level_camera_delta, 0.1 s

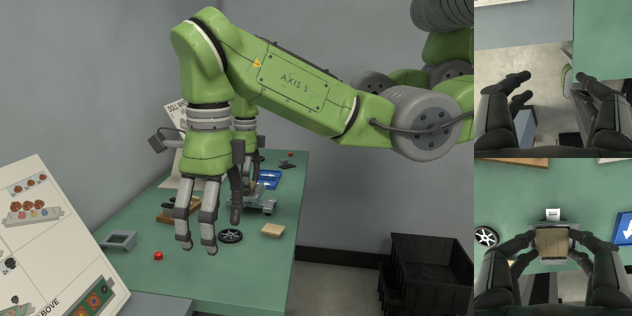R 19 367 966, 0 100 0, 31 0 95, 50, tips 18 -34 146, 18 31 146, -18 32 146, -18 -33 146. L -38 257 491, 0 100 0, 34 0 94, 70, tips 18 43 147, 18 -43 147, -18 -43 147, -18 43 147. Base. Camera 1245, 0 29 96, 100 1 0

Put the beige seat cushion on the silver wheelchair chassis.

R500506500501500500485t500509498i500487497m500487497r500514497 L500500500500500500501t500500499i500500500m500500500r500500500 B500500500
